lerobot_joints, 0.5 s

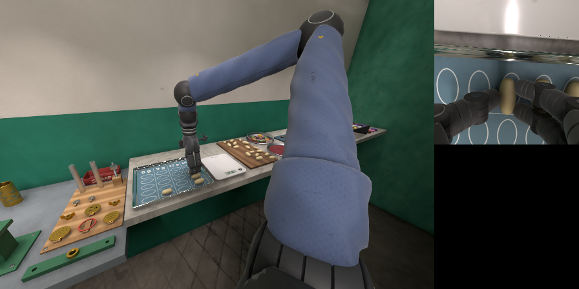R joints -5 132 5 125 -62 31 -15, 538 -515 32, 0 -1 -100, -88 48 0, 15, tips 0 -19 176, 15 18 178, -15 19 178. Torso joints 374. Base. Head -56 22. Camera 105 -83 407, 51 -77 -38, -83 -56 0
{"j1.pos": -5.4, "j2.pos": 131.8, "j3.pos": 4.8, "j4.pos": 124.6, "j5.pos": -62.2, "j6.pos": 31.4, "j7.pos": -15.0, "grip.pos": 10, "thumb_x.pos": 0.0, "thumb_y.pos": -18.5, "thumb_z.pos": 176.2, "index_x.pos": 15.2, "index_y.pos": 18.2, "index_z.pos": 177.9, "middle_x.pos": -15.2, "middle_y.pos": 18.9, "middle_z.pos": 177.6, "t1.pos": 373.7, "forward.pos": 0.0, "left.pos": 0.0, "turn_left.pos": 0.0, "pan.pos": -56.2, "tilt.pos": 22.2}

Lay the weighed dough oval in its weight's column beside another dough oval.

{"j1.pos": -5.2, "j2.pos": 131.6, "j3.pos": 4.7, "j4.pos": 124.6, "j5.pos": -62.2, "j6.pos": 31.4, "j7.pos": -15.1, "grip.pos": 12, "thumb_x.pos": 0.0, "thumb_y.pos": -20.8, "thumb_z.pos": 175.8, "index_x.pos": 15.2, "index_y.pos": 20.3, "index_z.pos": 178.0, "middle_x.pos": -15.2, "middle_y.pos": 21.8, "middle_z.pos": 177.6, "t1.pos": 373.7, "forward.pos": 0.0, "left.pos": 0.0, "turn_left.pos": 0.0, "pan.pos": -56.1, "tilt.pos": 22.2}
